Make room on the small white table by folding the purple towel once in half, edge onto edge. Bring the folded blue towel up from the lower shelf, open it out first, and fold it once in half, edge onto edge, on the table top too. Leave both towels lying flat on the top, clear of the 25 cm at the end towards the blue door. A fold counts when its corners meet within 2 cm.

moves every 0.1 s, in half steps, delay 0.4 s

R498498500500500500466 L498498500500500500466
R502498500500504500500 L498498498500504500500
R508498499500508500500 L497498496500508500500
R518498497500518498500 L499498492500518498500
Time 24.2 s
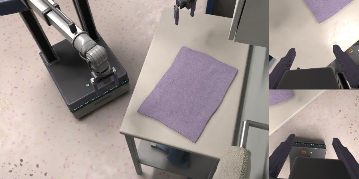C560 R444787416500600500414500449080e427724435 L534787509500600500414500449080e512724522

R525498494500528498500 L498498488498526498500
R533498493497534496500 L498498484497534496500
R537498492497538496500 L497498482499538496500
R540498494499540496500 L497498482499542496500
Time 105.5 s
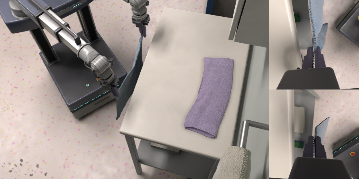C560 R451820426516599495406517531003e423758448 L484821515508600497405509530003e461758535

R602484467495500481500 L597482471495500479500
R600484467495498482500 L597482469495500481500
R599484469496498484500 L599482469496500484500
R597484469494500487500 L597484469496500486500
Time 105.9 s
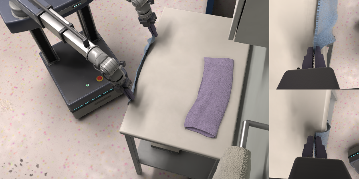C560 R472818419531594489410533529003e436758443 L502818512531595489410533529003e465758535

R587486473496500488500 L591486470496500488500
R573488477497500490500 L577490474
R552490484497500492500 L554492482497498494500
R533492489 L533494489
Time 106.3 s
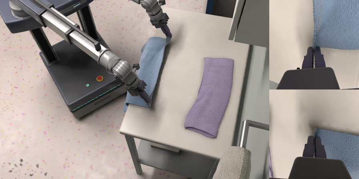C560 R489815414540591487413542528003e446758439 L519815507540590487414543528003e474758531

R513494494 L514496496
R504496497
hold
hold
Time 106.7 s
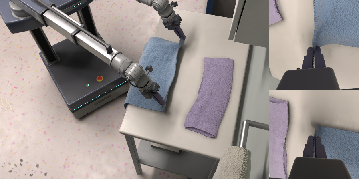C560 R505814409546588485416548527003e458758434 L535814501545588485416548527003e487758526

hold
hold
R496496499
hold
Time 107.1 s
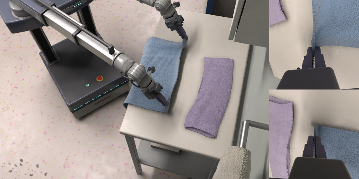C560 R507813408546587485417549527003e458758434 L536814501546588485416548526003e487758526

hold
hold
hold
R498502500 L500502500
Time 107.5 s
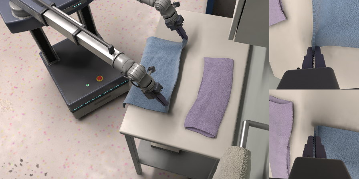C560 R506813408546587485417549527003e458758434 L536814501546588485416548526003e487758526

R498514500e500516498 L500514500e502516500
R498526500e500528500 L500526500e502528500
R500526500e500528500 L498526500e500528500
R500514500e500516500 L498514500500500500500e500516500
